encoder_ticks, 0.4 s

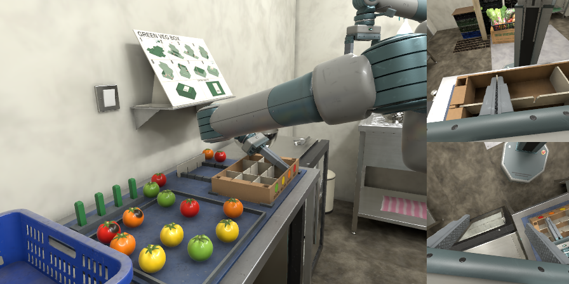R joints 124 49 -93 112 -61 102 -114, 490 -256 380, 0 0 -100, 0 100 0, 128. L joints 74 22 -89 65 -49 96 -108, 544 53 55, -71 -42 -57, -51 86 0, 2. Torso joints 773. Base. Camera -190 709 405, 87 -43 -24, -45 -89 -5
3454,2605,991,3328,1356,3208,752,128,2886,2298,1040,2791,1490,3138,825,2,773,0,0,2048

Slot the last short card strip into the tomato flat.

3453,2606,990,3329,1355,3207,752,128,2891,2299,1027,2792,1499,3132,820,26,774,0,0,2048
